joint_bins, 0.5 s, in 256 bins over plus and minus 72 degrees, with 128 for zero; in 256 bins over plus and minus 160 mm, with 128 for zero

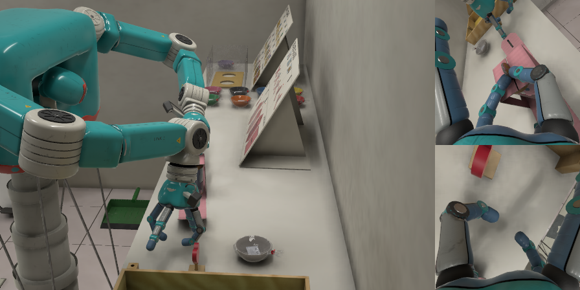R joints 75 44 -81 94 77 -96 -105, 464 -242 34, -5 -33 -94, -98 18 -1, 34, tips 0 -23 111, 96 0 109, 0 24 111, -96 0 108. L joints 51 57 -69 116 -92 13 -114, 420 49 98, 24 -90 -37, -97 -26 1, 1, tips 0 12 122, 88 0 115, 0 -2 120, -89 0 114. Torso joints 399. Base. Camera 783 -1139 640, -23 89 -39, 97 24 -1

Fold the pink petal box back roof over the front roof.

128 128 128 128 128 128 128 68 128 128 128 128 128 128 128 128 128 128 128 128 128 128 128 128 128 128 128 0 128 123 126 121 128 132 128 134 124 135 128 133 128 128 128 128
